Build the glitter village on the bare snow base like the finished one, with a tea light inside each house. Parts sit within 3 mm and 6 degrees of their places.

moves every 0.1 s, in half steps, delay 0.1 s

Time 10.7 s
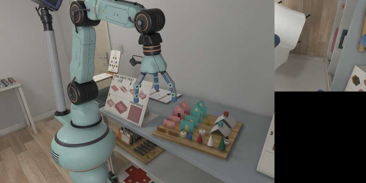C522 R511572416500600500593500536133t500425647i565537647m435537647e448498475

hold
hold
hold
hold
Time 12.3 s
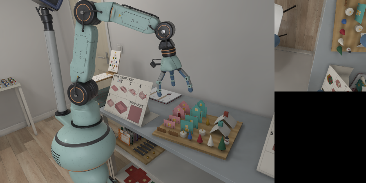C522 R536585458510599493591494540133t500425647i565537647m435537647e450498487

R549528589497496492500
R551528588497498492500
R550528587498498494500
R551528588498498494500
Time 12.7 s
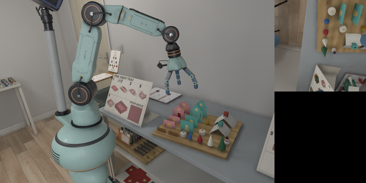C522 R547591477515598490590490542133t500425647i565537647m435537647e456500490

R548528587496498493500
R549528589496496493500
R551528588497496492500
R550528587497496492500
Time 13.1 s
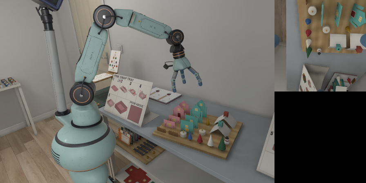C522 R558598497519597487589488545133t500425647i565537647m435537647e466505496

R548528587497498492500
R548528587497498492500
R551528588496496493500
R550528587496496493500
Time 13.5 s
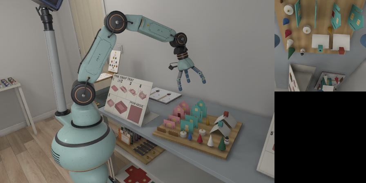C522 R569604516524596485587485546133t500425647i565537647m435537647e476512504

R551530588497498492500
R549530589497498492500
R549528589496496493500
R550528587496496493500
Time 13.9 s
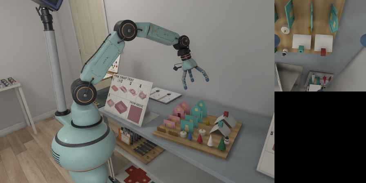C522 R581610535529594483586483548133t500425647i565537647m435537647e486524515

R551528588497498492500
R547528583497498492500
R537522568496498495500
R529516549
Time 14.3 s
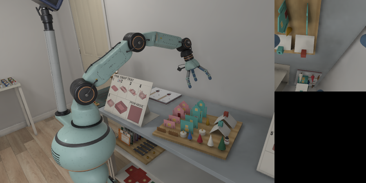C522 R591616554533592480584481551133t500425647i565537647m435537647e495542526

R516508524499498496500
R506502506501498497500
R500498500
hold
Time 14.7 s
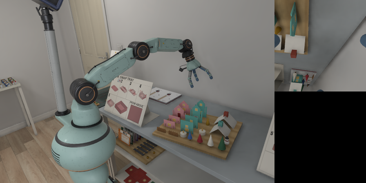C522 R596618560535591479583480552133t500425647i565537647m435537647e499553531

R496500501500498500500
R482498510497492503500
R464496518496486508500
R442496528494480515500
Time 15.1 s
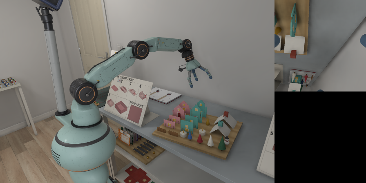C522 R594618561535592480582481554133t500425647i565537647m435537647e498551531

R429496534494474519500
R422496539492470520500
R424496536494470519500
R424496536496470520500
